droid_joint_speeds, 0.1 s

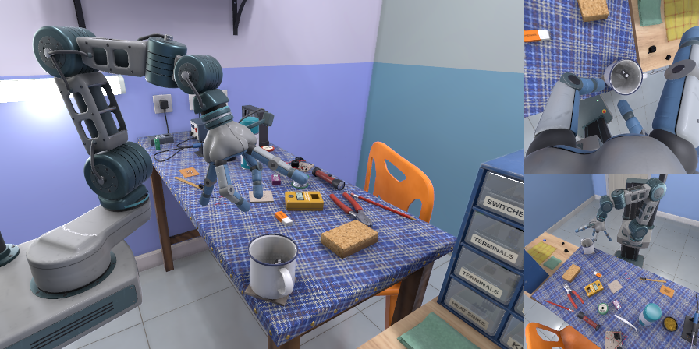R joints -26 82 -22 126 8 52 95, 363 -217 1051, 15 -38 -91, -93 -36 0, 39, tips 0 -29 157, 124 0 138, 0 29 157, -124 0 138. Torso joints 555. Camera -5 -636 1348, 63 66 -40, 73 -69 1

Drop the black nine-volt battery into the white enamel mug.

done
